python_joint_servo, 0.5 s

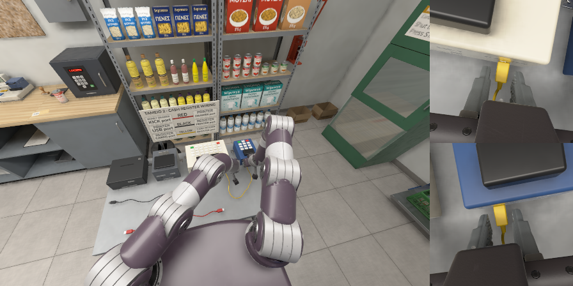R joints 24 66 3 106 -30 -22 7, 503 -339 56, 46 0 -89, -1 -100 -1, 30. L joints -49 84 -10 71 121 -26 -78, 501 -194 55, 49 0 -87, 2 -100 1, 30. Torso joints 864. Base. Camera 19 -21 878, 64 -14 -75, -22 -98 0
right.servo_j([0.412, 1.143, 0.045, 1.843, -0.520, -0.383, 0.125])
right.gripper.move(0.030)
left.servo_j([-0.858, 1.471, -0.174, 1.236, 2.118, -0.454, -1.358])
left.gripper.move(0.030)
torso.move(0.864)
base.move(0.000, 0.000, 0.000)

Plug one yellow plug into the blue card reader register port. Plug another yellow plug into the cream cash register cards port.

right.servo_j([0.250, 0.934, 0.131, 2.069, -0.001, -0.464, -0.005])
left.servo_j([-0.813, 1.182, -0.049, 1.604, 1.795, -0.443, -0.852])
base.move(0.000, 0.000, 0.001)
